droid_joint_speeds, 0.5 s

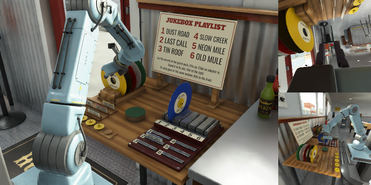R joints -25 30 -9 106 50 61 45, 524 291 183, 0 70 -72, -100 0 0, 22. Torso joints 498. Base. Camera -249 -560 647, 67 60 -44, 65 -76 -3

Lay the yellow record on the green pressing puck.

[0.06, 0.21, -0.02, -0.40, -0.17, 0.17, 0.11, 0.69, 0.000, 0.000, 0.000, 0.000]
